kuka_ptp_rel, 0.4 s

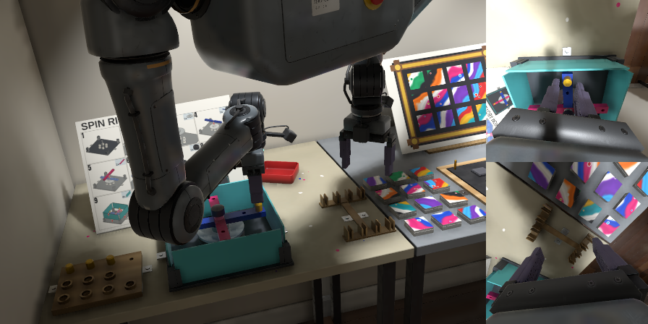R joints 56 78 -120 139 -42 -49 21, 124 -300 130, 0 0 -100, -94 -33 0, 94. L joints 1 5 -62 104 16 -101 98, 247 -60 109, 0 0 -100, -79 61 0, 30. Torso joints 586. Base. Camera -539 500 645, 75 -51 -42, -60 -79 -11

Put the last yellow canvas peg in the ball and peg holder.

L: PTP_REL {A1 -1.10, A2 -0.31, A3 0.75, A4 -3.49, A5 0.07, A6 3.86, A7 -0.97}
